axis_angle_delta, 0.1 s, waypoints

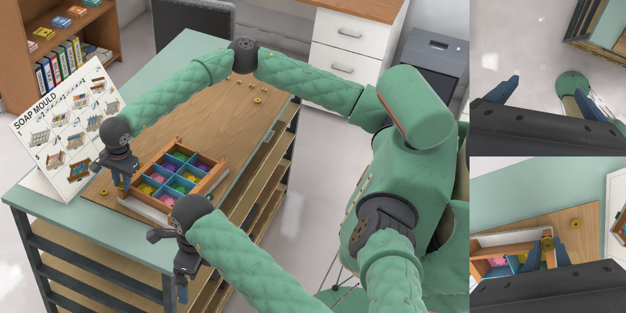R 840 164 86, 0 0 -100, 99 -14 0, 25. L 467 509 263, 0 0 -100, 0 -100 0, 110. Base. Camera 202 1159 1289, 20 -70 -68, -95 -32 5

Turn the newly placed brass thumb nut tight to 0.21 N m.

right position: 0.0 0.0 0.0; rotation: 0.13 -0.31 -0.94 0.5; gripper: 3.5
left position: 0.1 0.0 0.0; rotation: 0.62 -0.79 -0.04 0.1
base: 0.0 0.0 0.0
